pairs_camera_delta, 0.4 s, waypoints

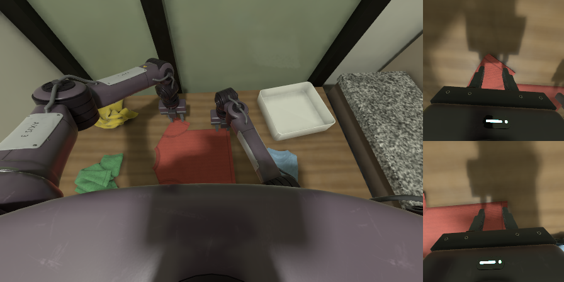R 51 -59 796, -1 44 90, 100 -5 3, 40. L -165 -105 818, 0 43 90, 100 -5 2, 40. Base. Head 0 64. Camera 724, 0 -43 -90

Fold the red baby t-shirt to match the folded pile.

R: position x=-1 y=+7 z=+14 rotation rx=+0.4 ry=+0.0 rz=+0.0 | L: position x=-1 y=+7 z=+15 | base forward=+0 left=+0 turn_left=+0.0
